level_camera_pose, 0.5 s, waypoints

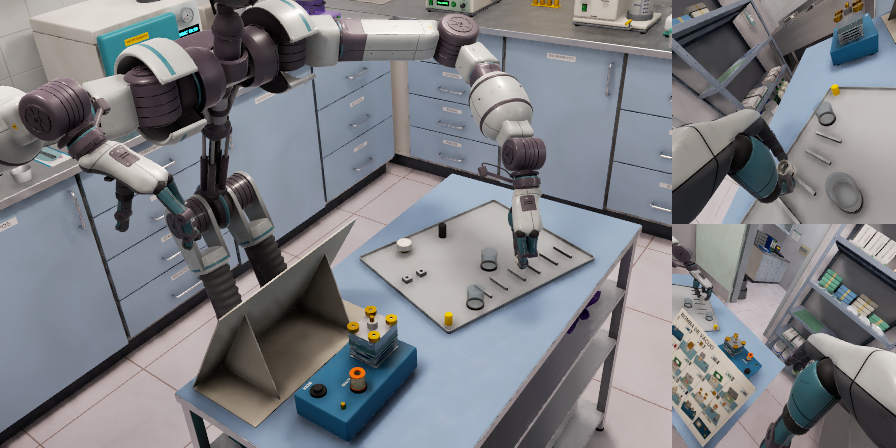R -362 610 1004, 0 100 1, 93 0 -37, 119, tips 21 -14 152, 30 130 154, 6 130 155. L 371 1006 1396, 0 100 0, -1 0 100, 9, tips 22 -37 153, 24 -80 155, 8 -54 84. Base. Camera 1075, -5 53 85, 100 8 0
R409653501500600501593500463119t500500500i500500500m500500500 L593751599500600500499500600009t500500500i500500500m500500500 B500500500

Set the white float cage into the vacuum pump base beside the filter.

L570742581500600500515500599000t501494499i501506499m500499496
